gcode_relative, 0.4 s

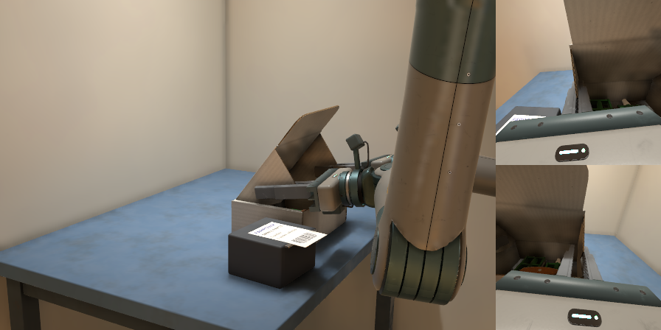R 651 61 115, 83 53 -16, 53 -85 -5, 20. L 565 253 110, 77 62 -16, 64 -77 5, 2. Base. Camera -423 738 412, 89 -41 -22, -41 -91 0

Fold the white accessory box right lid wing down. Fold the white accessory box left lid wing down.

T1 G91 G1 X-58.3 Y-18.0 Z45.2 A-8.2 B-2.2 C6.9 S56.0
T2 G91 G1 X0.0 Y-0.4 Z0.2 A0.0 B0.0 C0.0 S0.0
